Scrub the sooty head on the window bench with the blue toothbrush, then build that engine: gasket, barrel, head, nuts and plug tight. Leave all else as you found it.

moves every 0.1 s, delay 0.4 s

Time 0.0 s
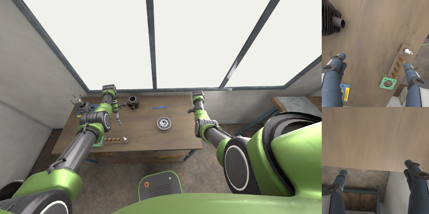C555 R574721376500600500479500598126t500425646i512574647m488574647e558637312 L415701372500600500521500402126t500575645i512426647m488426647e427614310

R500499498 L500498497
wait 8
R499497500501500500500t500501500i500499500m500499500 L501498497500501500500t500499500i500501500m500501500
R497491506505500501500t500509500i500491500m500491500 L504496500501507499500t500491500i500509500m500509500
R495483513511499501500t500512500i500488500m500488500 L509493504502516498500t500488500i500512500m500512500
R492472521517499502500t500511499i500489499m500489499 L514489508502525497500t500489500i500511500m500511500
R490462525522500502500t500510499i500490499m500490499 L518486510503532496500t500489500i500511500m500511500
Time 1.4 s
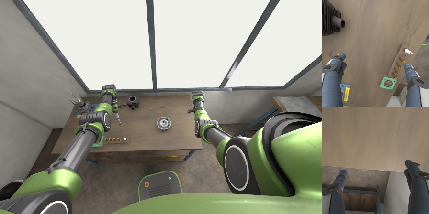C555 R574721376500600500479500598126t500425646i512573647m488573647e558637312 L415700372500600500521500402126t500575645i512426647m488426647e427614310

R488452527525501503500t500511500i500489500m500489500 L520484512503536496500t500489500i500511500m500511500
R486446526527501503500t500512500i500488500m500488500 L522484513503537496500t500489500i500511500m500511500
R485441524528502503500t500512500i500488500m500488500 L522484514502538496500t500489500i500511500m500511500
R484439521528503502500t500512500i500488500m500488500 L522484514502538496500t500489496i500511495m500511495
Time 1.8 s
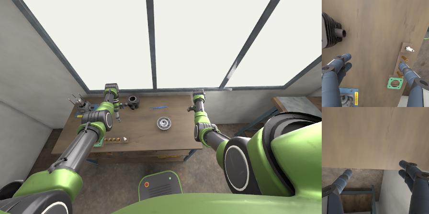C555 R571711385498598521479479595099t500441645i512557646m488557646e557642305 L420697376504600502490502401099t500559646i512443647m488443647e430613311

R483437518528503503500t500512500i500488500m500488500 L522483513502538496500t500489492i500511491m500511491
R483435517528503503500t500512500i500488500m500488500 L521483513503538497500t500487485i500513485m500513485
R483435515528504503500t500512500i500488500m500488500 L522484513503538497500t500488487i500512488m500512488
R484434514529504503500t500512500i500488500m500488500 L521484513503538497500t500489492i500511493m500511493
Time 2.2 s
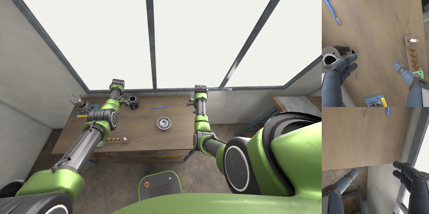C555 R567693393496587549482452586073t500454645i512544647m488544647e555647296 L427693382510600501451506413074t500546645i512455646m488455646e436611313

R483435513529504504500t500512500i500488500m500488500 L522483514503538498500t500490497i500510498m500510498
R484435512529503504500t500504499i500497499m500497499 L522483513503538498500t500494499i500506499m500506499
R483435512529503505500t500514496i500489497m500489497 L522483513502538499500t500495500i500505500m500505500
R484435511529503505500t500502500i500498500m500498500 L522484513502538499500t500498499i500502499m500502499
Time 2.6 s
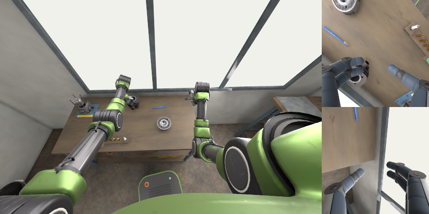C555 R561670400497566575487425565044t500469646i512530647m488530647e553650289 L435687387514599499418511444043t500531630i512471631m488471631e442613312

R484435510529503505500t500511497i500491498m500491498 L522483513503538499500t500492496i500506498m500506498
R484436509529503505500t500497502i500501502m500501502 L522483513503538499500t500498499i500502499m500502499
R486444507526502504500t500505499i500497500m500497500 L522483513504538500500t500493497i500505498m500505498
R489454505521501503500t500495502i500503501m500503501 L522483513504538500500t500500501i500500501m500500501
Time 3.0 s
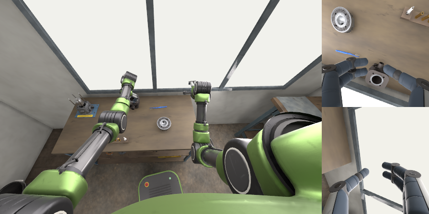C555 R555647405498536593494407536022t500481644i512520645m488520645e552652284 L443682392514599495402513487029t500524629i512478630m488478630e447615311

R493471502513501502500 L522483512504538501500t500496499i500503500m500503500
R496486500 L522483512504538501500t500503503i500498502m500498502
L522483512505538502500i500498501m500498501
L522483511505538502500
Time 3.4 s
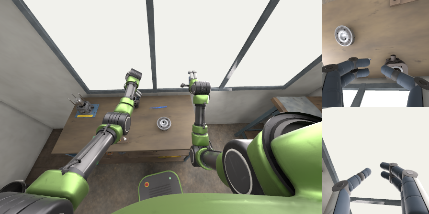C555 R551626409499506600499400506019t500483644i512519646m488519646e550653282 L451676397511599492407513534019t500518627i512482629m488482629e451617309

L522483511506537503500
L522483510506536503500t500501500
L519485509506532503500
L514488507505525502500
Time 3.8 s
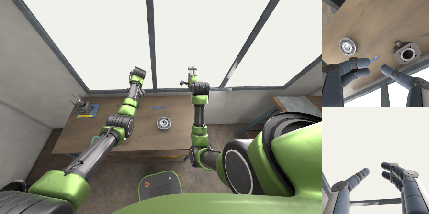C555 R550622409500500600500400500026t500478645i512521646m488521646e550653281 L458670402506600493432509573023t500520630i512481630m488481630e454619307

L508493504503516501500
hold
hold
L499499498
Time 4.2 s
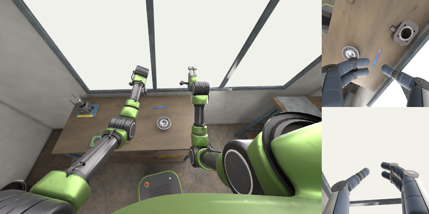C555 R550622409500500600500400500026t500478645i512521646m488521646e550653281 L465665406500600498465502594024t500521630i512480630m488480630e456620306

hold
hold
hold
R499498498 L499499497
R499498497 L499498496
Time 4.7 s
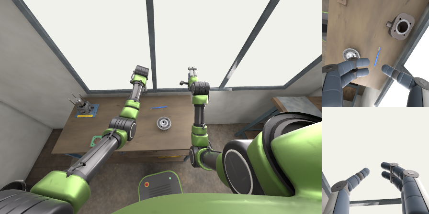C555 R550622409500500600500400500026t500478645i512521646m488521646e550653281 L466664407500600499471501596024t500521630i512480630m488480630e456621305

hold
hold
L499499498
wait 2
B501500497
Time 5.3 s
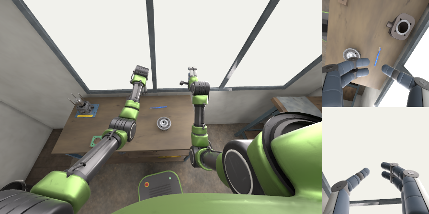C555 R550622409500500600500400500026t500478645i512521646m488521646e550653281 L466664406500600499471501596024t500521630i512480630m488480630e456621305

B506499484
R499499499 B513498467
B518497452
R501501503 B520496447
B519497452
B514498466
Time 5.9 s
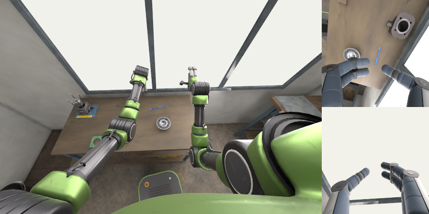C555 R550622410500500600500400500026t500478645i512521646m488521646e551653283 L467664407500600500471500596024t500521630i512480630m488480630e456621307

B506499485
hold
hold
hold
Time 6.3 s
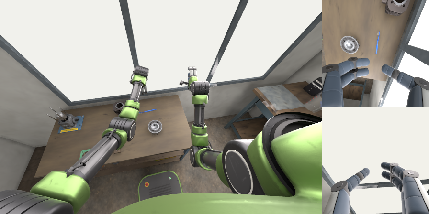C555 R549623409500501600500400501026t500478645i512521646m488521646e550652280 L466665406500600499471501596024t500521630i512480630m488480630e456621304

hold
hold
hold
hold
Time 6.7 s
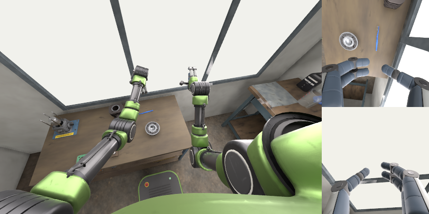C555 R550621409500500600500400500026t500478645i512521646m488521646e550653282 L466664406500600500471500596024t500521630i512480630m488480630e456622306

hold
hold
hold
hold
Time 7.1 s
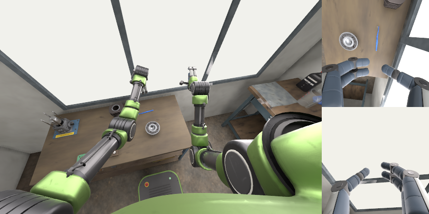C555 R549622409500501600500400501026t500478645i512521646m488521646e550653281 L466664406500600499471501596024t500521630i512480630m488480630e455621304

hold
L499501499
R499503499e500504501 L499503498e500502501
R499507497e500508501 L499507498e500507501
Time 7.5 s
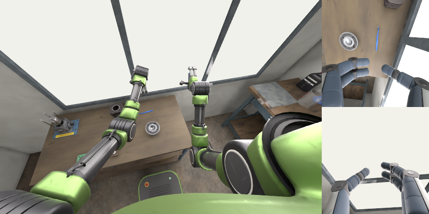C555 R550622409500500600500400500026t500478645i512521646m488521646e550653282 L466664406500600500471500596024t500521630i512480630m488480630e456621305

R499513497e500514501 L499512498e500512502
R499517498e500519502 L499517498e500517502
R499522499e500523502 L499523499e500521502
R499527499e500525500 L500528499e500524501
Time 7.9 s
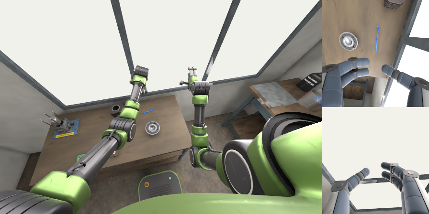C555 R550622409500500600500400500026t500478645i512521646m488521646e550653281 L466664406500600499471501596024t500521630i512480630m488480630e456621305

R499530499e500526499 L500530499e500524501
R499529498e500526499 L500529498e500524501
R500526498e500525500 L499526498e500524501
R500524498e500525501 L499524498e500523501
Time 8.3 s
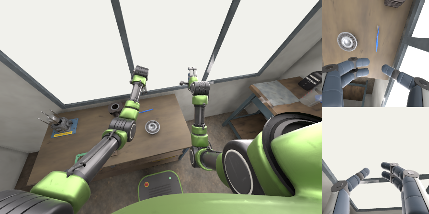C555 R550622409500500600500400500026t500478645i512521646m488521646e550654281 L466665406500600499471501596024t500521630i512480630m488480630e456623305

R500523498e500524502 L499522498e500523502
R499524499e500525502 L499523499e500523502
R499525499e500525502 L499525499e500524502
R499524499e500525502 L499525499e500524502
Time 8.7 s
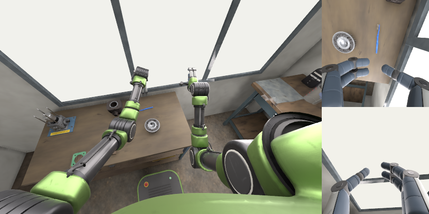C555 R550624409500500600500400500026t500478645i512521646m488521646e550654280 L466666406500600499471501596024t500521630i512480630m488480630e456623305

R499524498e500525501 L499525498e500524501
R499524498e500525502 L499524498e500523501
R499524498e500525502 L500523498e500523502
R499524499e500525502 L500524499e500523502
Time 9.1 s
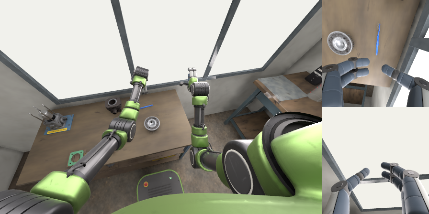C555 R550624409500500600500400500026t500478645i512521646m488521646e550653281 L466666406500600499471501596024t500521630i512480630m488480630e456622305

R499524499e500525502 L500524499e500523502
R499525499e500525501 L499526499e500524501
R500524499e500525502 L499524499e500524501
R500524498e500525501 L499525498e500524501
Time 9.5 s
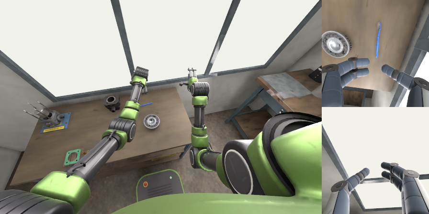C555 R550624409500500600500400500026t500478645i512521646m488521646e550654281 L466666406500600499471501596024t500521630i512480630m488480630e456623305

R500523498e500525502 L499523498e500523502
R499523498e500525502 L499523498e500523502
R499523499e500525502 L499523499e500523502
R499524499e500525502 L500525499e500523502
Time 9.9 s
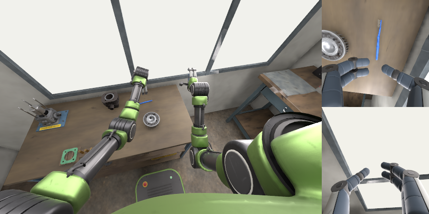C555 R550624409500500600500400500026t500478645i512521646m488521646e550653281 L466666406500600499471501596024t500521630i512480630m488480630e456622305

R499525499e500525501 L500525499e500524501
R499525499e500525501 L500525499e500524501
R499524499e500525501 L499524499e500524501
R499524499e500525501 L499524498e500524501
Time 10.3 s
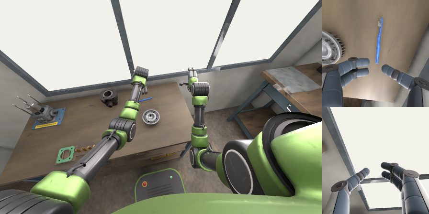C555 R550623409500500600500400500026t500478645i512521646m488521646e550654281 L466666406500600499471501596024t500521630i512480630m488480630e456623305

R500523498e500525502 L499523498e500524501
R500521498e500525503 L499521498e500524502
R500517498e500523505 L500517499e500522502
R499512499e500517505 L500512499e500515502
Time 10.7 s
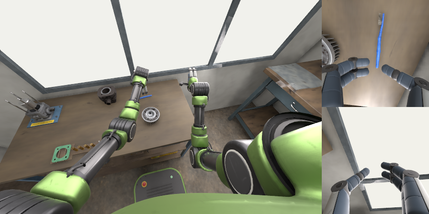C555 R549624409500500600500400500026t500478645i512521646m488521646e550653281 L466666406500600499471500596024t500521630i512480630m488480630e456622305

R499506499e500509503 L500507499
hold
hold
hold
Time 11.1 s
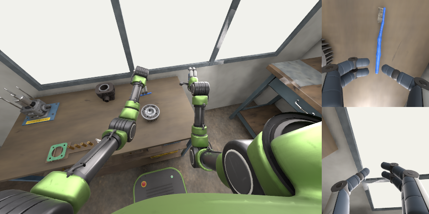C555 R550622409500501600500400501026t500478645i512521646m488521646e550653282 L466664406500600499471501596024t500521630i512480630m488480630e456621305

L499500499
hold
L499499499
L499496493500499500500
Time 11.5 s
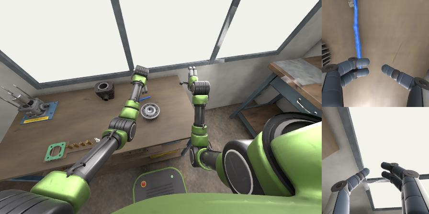C555 R550622409500500600500400500026t500478645i512521646m488521646e550653282 L466664406500600499471501596024t500521630i512480630m488480630e456621305

L498492483499498500500
L497491471499497500500
L496491461499497500500
L496496457500497500500
